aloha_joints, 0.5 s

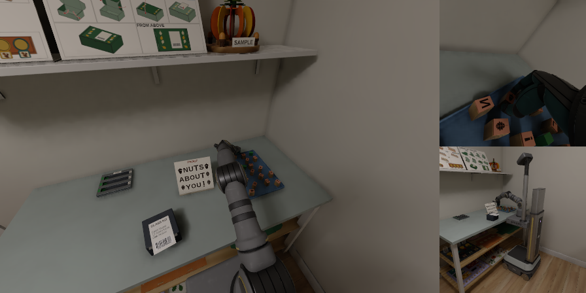R joints 2 62 -19 57 -33 36 90, 668 -222 30, 21 -9 -97, 32 -93 16, 11, tips 13 21 104, 13 54 105, 6 36 61. Torso joints 472. Base. Camera 21 128 677, 74 -28 -62, -36 -93 0
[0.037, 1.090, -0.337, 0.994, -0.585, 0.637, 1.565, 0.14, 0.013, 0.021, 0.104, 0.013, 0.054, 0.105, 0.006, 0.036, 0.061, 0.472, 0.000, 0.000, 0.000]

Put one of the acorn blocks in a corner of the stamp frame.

[0.043, 1.033, -0.322, 0.995, -0.573, 0.677, 1.517, 0.00, 0.014, 0.031, 0.102, 0.015, 0.046, 0.103, 0.006, 0.036, 0.056, 0.472, 0.000, 0.000, 0.000]
